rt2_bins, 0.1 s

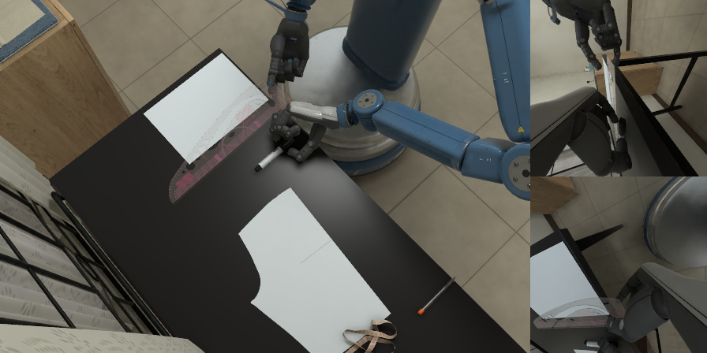R 399 -8 7, 84 52 -14, -12 -7 -99, 19, tips 21 38 177, 22 95 178, 9 61 106, -14 57 94, -30 55 85. L 515 160 16, 84 1 -55, -1 100 0, 22, tips 24 -36 155, 24 -97 156, 9 -62 105, -14 -57 94, -30 -55 85. Camera 894 559 1394, -20 -25 -95, -74 67 -2

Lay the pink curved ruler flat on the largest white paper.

0 128 128 128 128 128 128 220 128 128 128 128 128 128 128 128 128 128 128 128 128 128 128 128 128 126 128 128 128 214 128 128 128 128 128 128 128 128 128 128 128 128 128 128 128
